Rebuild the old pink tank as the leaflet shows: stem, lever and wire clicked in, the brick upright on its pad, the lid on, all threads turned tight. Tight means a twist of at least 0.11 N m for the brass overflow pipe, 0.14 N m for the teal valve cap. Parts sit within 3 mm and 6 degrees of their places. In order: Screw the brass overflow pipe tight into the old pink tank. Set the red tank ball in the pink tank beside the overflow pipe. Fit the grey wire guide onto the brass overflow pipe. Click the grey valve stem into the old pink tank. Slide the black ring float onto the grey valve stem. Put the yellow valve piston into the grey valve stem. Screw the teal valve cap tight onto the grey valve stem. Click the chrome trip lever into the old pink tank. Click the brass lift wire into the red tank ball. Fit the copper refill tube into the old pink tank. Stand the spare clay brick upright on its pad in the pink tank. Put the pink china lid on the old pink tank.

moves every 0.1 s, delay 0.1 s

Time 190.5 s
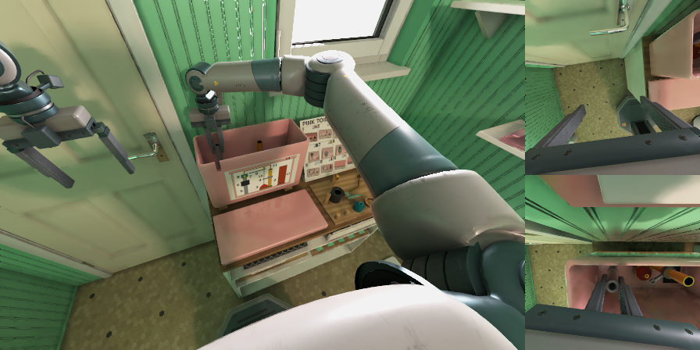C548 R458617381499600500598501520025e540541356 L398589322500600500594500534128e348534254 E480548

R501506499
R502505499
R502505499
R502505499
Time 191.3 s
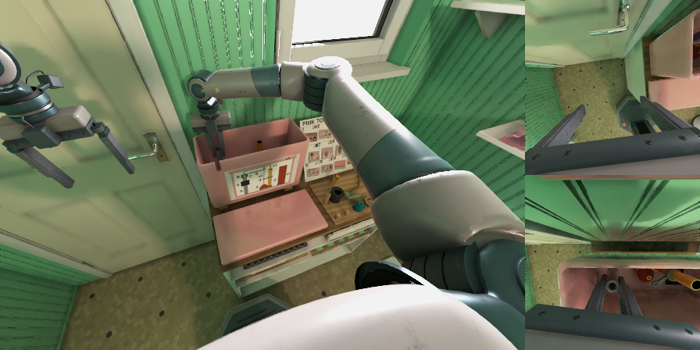C548 R458622381499600500598501520025e540544356 L398589322500600500594500534128e348534254 E480548

R502505499
R501505499
R501506499
R501505499
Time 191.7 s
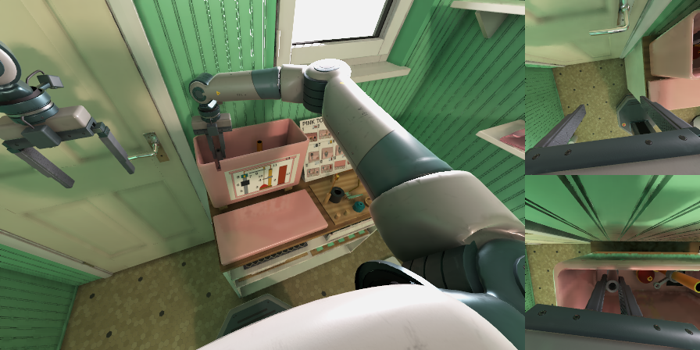C548 R458624381499600500598501520025e540545357 L398589322500600500594500534128e348534254 E480548

R501499499
hold
hold
hold
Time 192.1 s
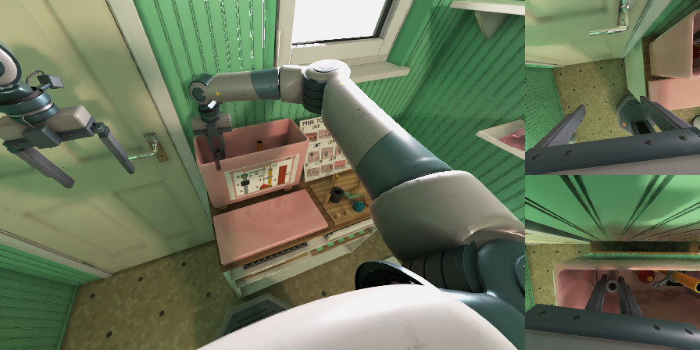C548 R458624381499600500598501520025e540545357 L398589322500600500594500534128e348534254 E480548

hold
hold
R502503499
R502507499
R502511499
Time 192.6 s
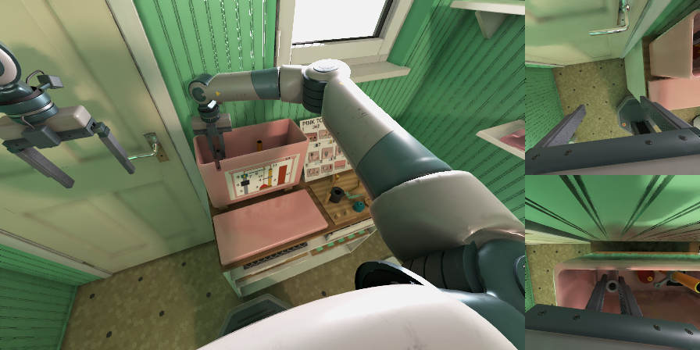C548 R458624381499600500598501520025e540545357 L398589322500600500594500534128e348534254 E480548

R502513499
R501510500
R501505500
R502500499
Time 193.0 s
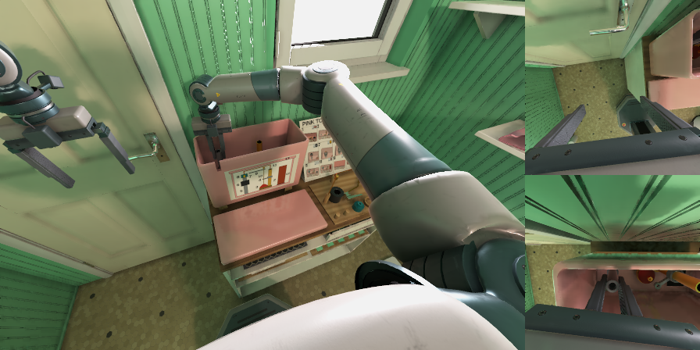C548 R457624382499600500598501520025e539546357 L397589322500600500594500534128e348534255 E480548

R502497499
R502496499
hold
hold
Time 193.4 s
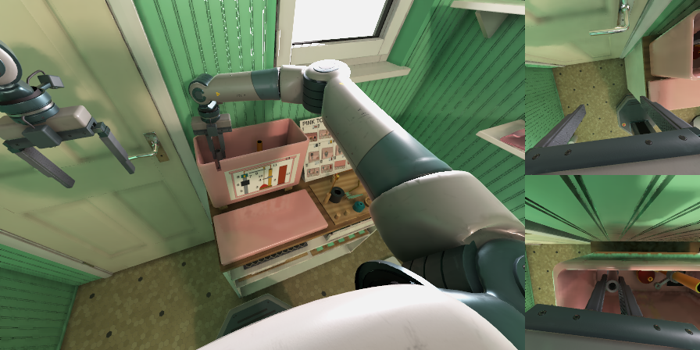C548 R458624381499600500598501520025e540545356 L398589322500600500594500534128e348534254 E480548

R502496499500500500513
hold
hold
hold
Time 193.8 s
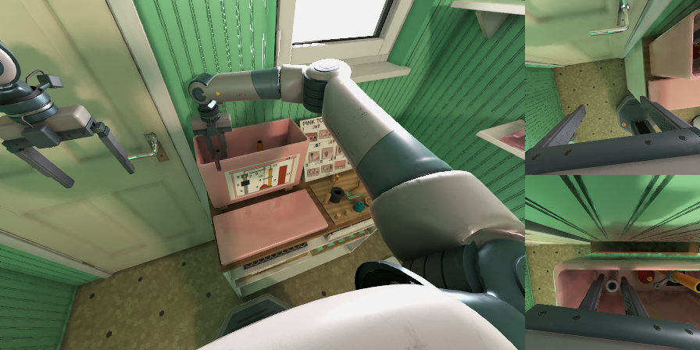C548 R458623381499600501598501520038e540545357 L398589322500600500594500534128e348534254 E480548

R501494499
R501483499
R501467499500501500500
R502454499
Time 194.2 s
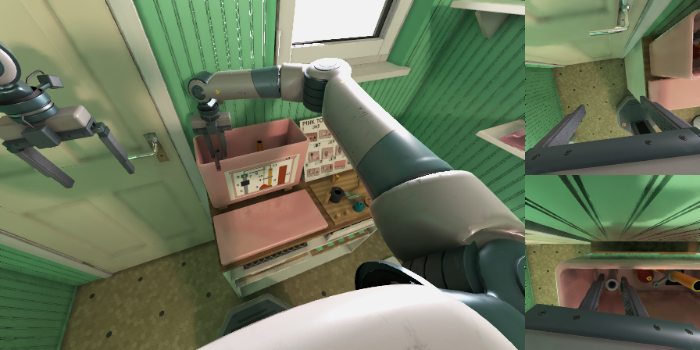C548 R458622381499600500598501520038e540544356 L398589322500600500594500534128e348534254 E480548

R503451499500503500500
R507457498500503500500
R518466497500505500533
R535473495500506500500
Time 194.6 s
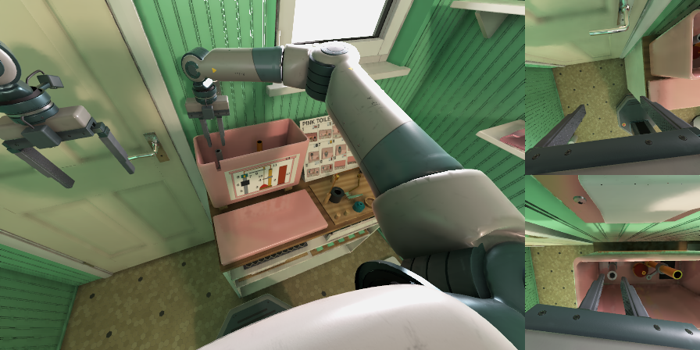C548 R459605381499600500599501517038e543534356 L398589322500600500594500534128e348534254 E480548

R553480492499507500500
R568485490499508500500e564490500
R576489489499509500500e572491496
R580492488500509500500
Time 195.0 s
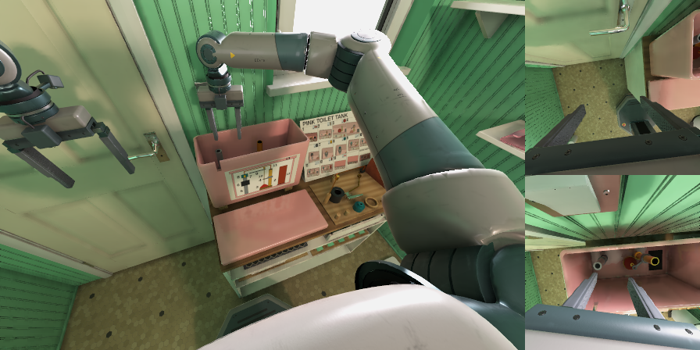C548 R477598378499600501600501508071e564530355 L398589322500600500594500534128e348534254 E480548

R581495487499509499500
R581496487499509499500
R580497488499509499500
R580497488499508499500e572505475
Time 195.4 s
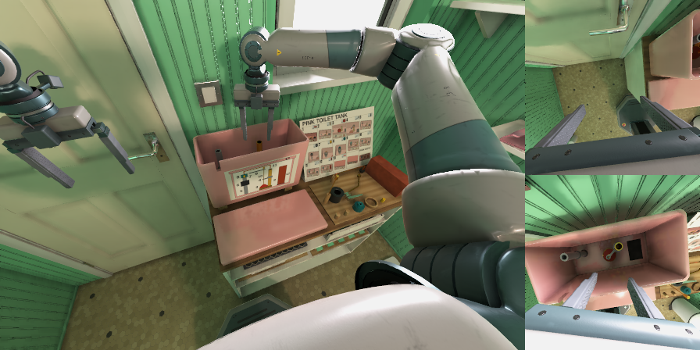C548 R504596374499600501600501497071e590530350 L398589322500600500594500534128e348534254 E480548

R580497488499508499500e569505471
R581497487499508499500e567507467
R580497487499509499500e566511463
R580497487499509499500e562513460
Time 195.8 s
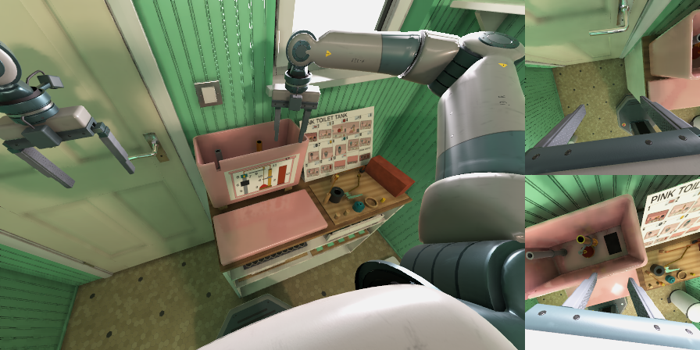C548 R531596371499600501599501488071e615533339 L397589322500600500594500534128e348534254 E480548

R580499488499509499500e559516457
R580502488500509499500e554518455
R578510488500509499500
R574522488500510499500
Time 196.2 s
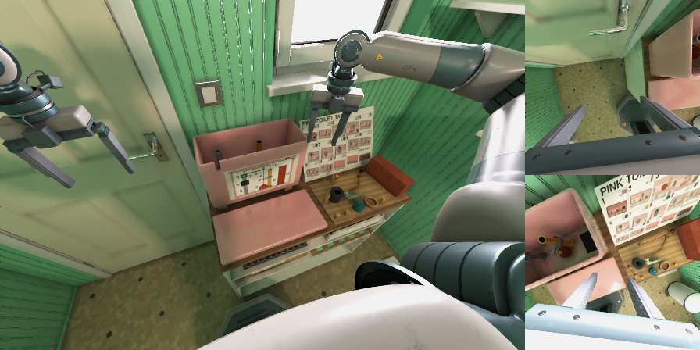C548 R558596367499600501597501477071e635539322 L397589322500600500594500534128e348534254 E480548

R566537489499511499500
R554551491499512499500
R540563493500511499500
R525571495500510499500
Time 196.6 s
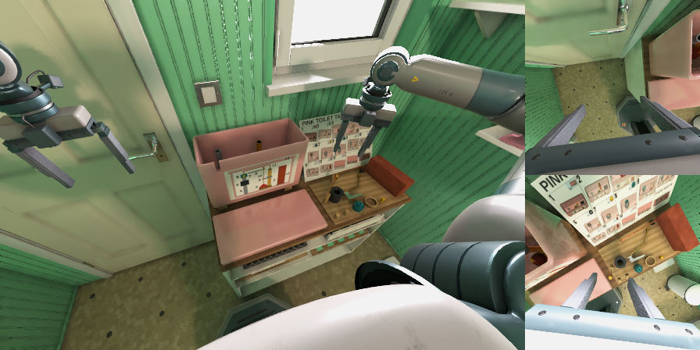C548 R580609364499600500593501464071e647549308 L397588322500600500594500534128e347534254 E480548

R514575497500509499500
R506577498500509499500
R502574498501509500500e495510509
R500568499501508500500e493508513
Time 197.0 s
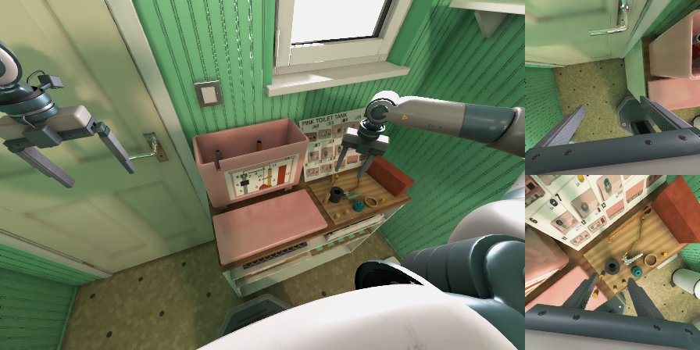C548 R585636363500600499589499454071e647554308 L397589322500600500594500534128e347534254 E480548

R499555499501506500500
R499541499501504500500
R499525499
R500512499
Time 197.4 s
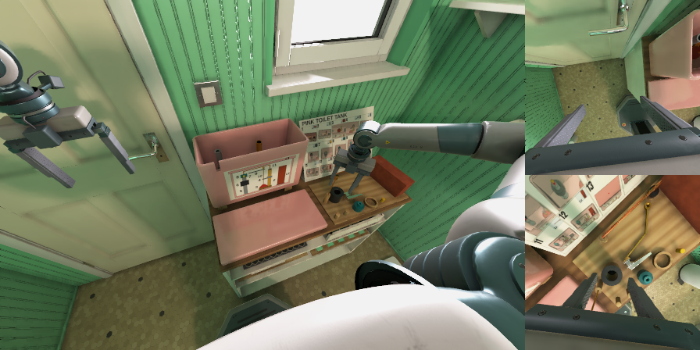C548 R585655363500600499585499448071e645556311 L397589322500600500594500534128e348534254 E480548

R500503499501501500500
hold
hold
hold
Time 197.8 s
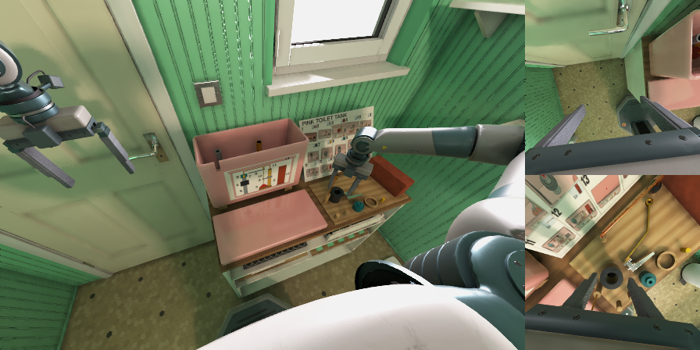C548 R586657363500600500585500447071e645557311 L397589322500600500594500534128e347534254 E480548

R499499499
R499500499
R498507499
R498514499500499501500
R498519499
R498519499
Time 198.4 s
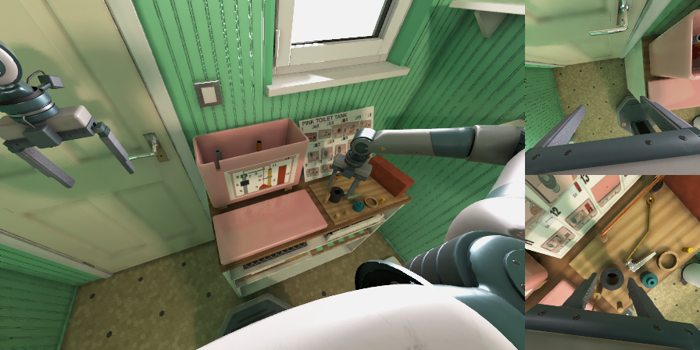C548 R585660363500600500585500447071e644558313 L397589322500600500594500534128e348534254 E480548

R499513499500500500500
hold
hold
R500499499500500500460
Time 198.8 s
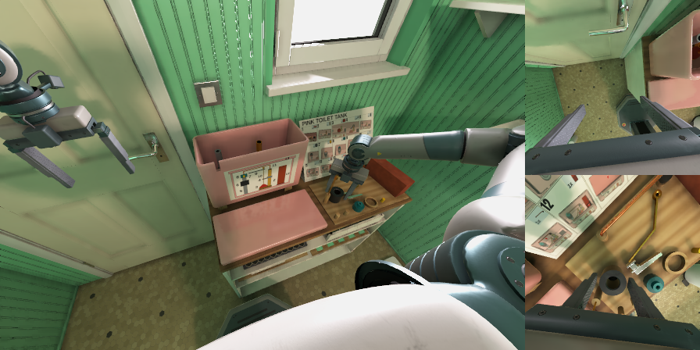C548 R585665363500600500585500448071e643559314 L397589322500600500594500534128e348534254 E480548

R500499499500500500460
R500499499500500500460
R499499499500500500490
R499497499500500500490
R500492499500500500490
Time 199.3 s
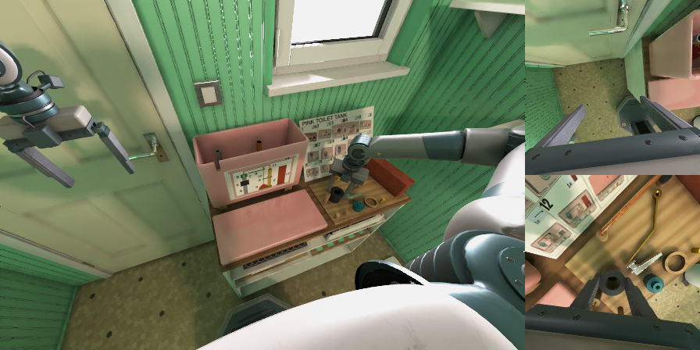C548 R585665363500600500585500448056e643559314 L397589322500600500594500534128e348534254 E480548

R500484499
R500477499
R499473498
R499475499
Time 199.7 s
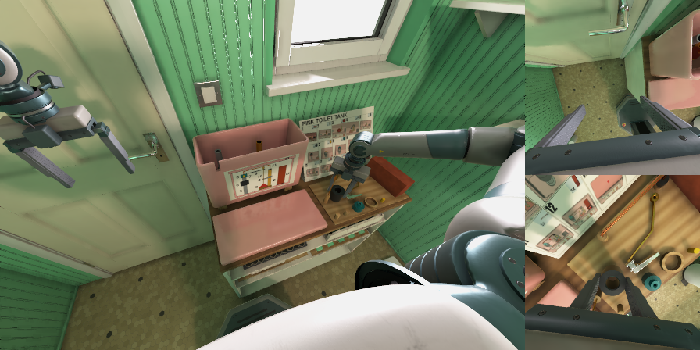C548 R585660363499600500585500448056e645557312 L397589322500600500594500534128e348534254 E480548

R500480499
R500488499
hold
hold
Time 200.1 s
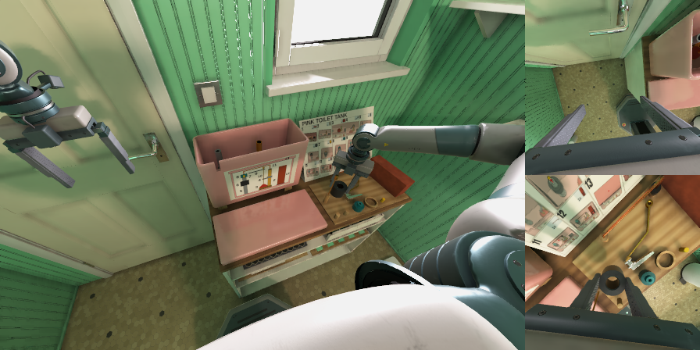C548 R585654363500600500585500448056e646556311 L397589322500600500594500534128e348534254 E480548

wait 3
R499498499
R498498499
hold
hold
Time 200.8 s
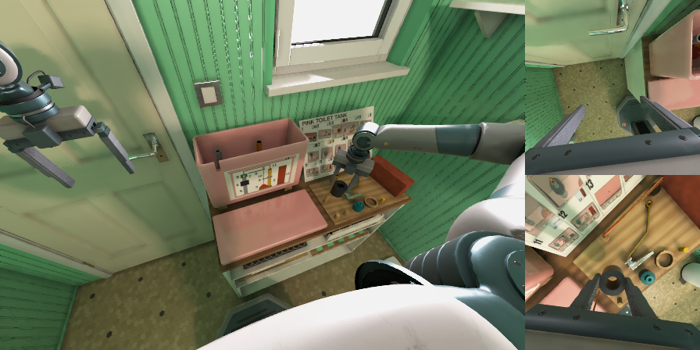C548 R584653363500600500585500448056e645556311 L397589322500600500594500534128e348534254 E480548

hold
R500488498500499500500
R500474499500498500500
R500456499501497500500
R500443499500496500500
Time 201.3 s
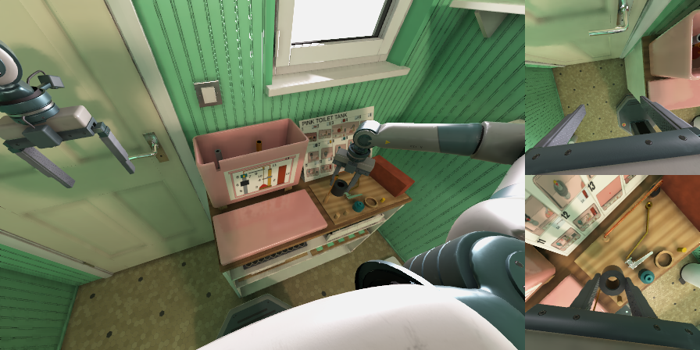C548 R585648363499600500586500449056e647555309 L397589322500600500594500534128e348534254 E480548

R499431498500495500500e504486493 Le501500502
R499425499500494500500
R498421499500494499500
R495421499499494499500
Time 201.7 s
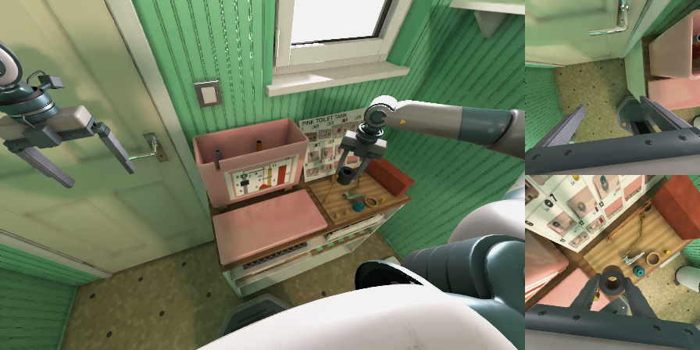C548 R584625363499600501589501454056e649551306 L397589322500600500594500534128e347534254 E480548

R488423500499493499500
R477426502499493500500
R462434504500492500500e474470533
R448445506500492500500e465466541
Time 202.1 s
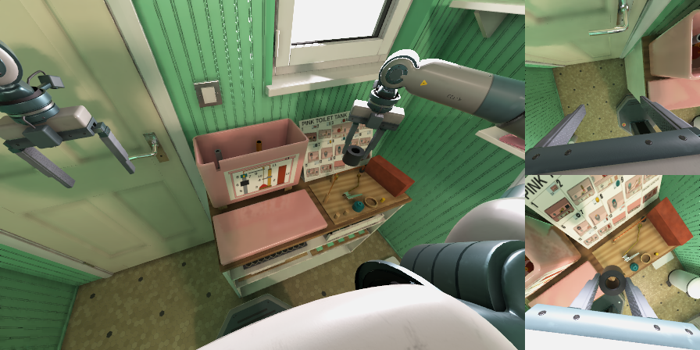C548 R580599364499600500592501461056e644544312 L397589322500600500594500534128e347534254 E480548

R436461508500492499500e457465546
R428476508500492500500
R424489509500493500500
R422498509500493501500
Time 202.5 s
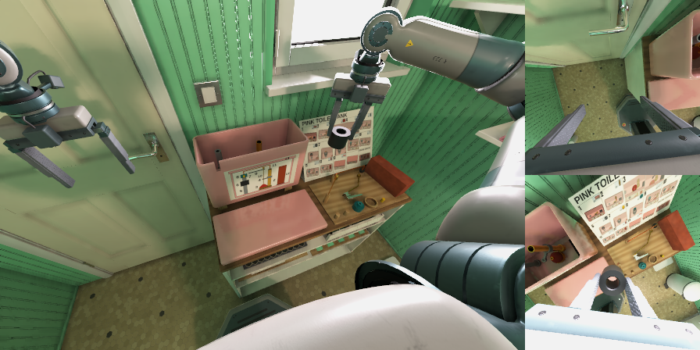C548 R558586367500600500595500470056e629533328 L397589322500600500594500534128e348534254 E480548

R422503509500494501500e440483543
R422505509500494501500
R422505509501494501500
R422505509501494501500
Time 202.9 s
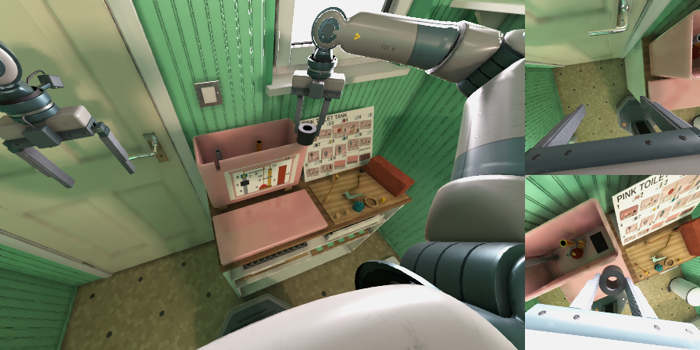C548 R531588370500600499597499478056e607528342 L397589322500600500594500534128e348534254 E480548

R422505510501494501500e429495530
R423505510501494501500e428494525
R423506510501494501500
R423506510501494501500
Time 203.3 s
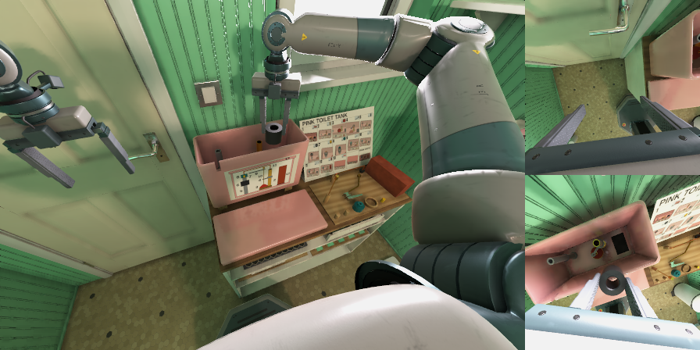C548 R505589374500600499599500485056e583526351 L397589322500600500594500534128e348534254 E480548

R423506510501494501500
R424507511501494501500
R427508510501494501500
R432509509501495501500e429508500
